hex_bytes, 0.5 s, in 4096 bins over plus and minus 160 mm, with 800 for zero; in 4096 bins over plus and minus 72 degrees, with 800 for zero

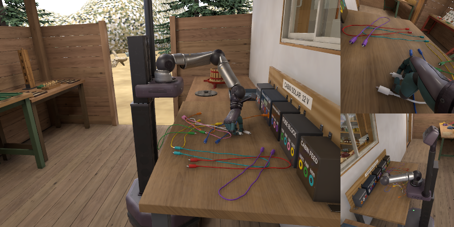R 325 507 1122, 23 94 -26, -74 0 -67, 1, tips 17 34 106, 18 57 107, 7 43 68, -10 40 61, -21 40 55. Base. Camera 1309, -2 32 95, 100 5 0

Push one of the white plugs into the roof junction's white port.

7CD5473888317FF777FFE7EC7A08357E38508428018017C480280C7D57F880F7DC800800800
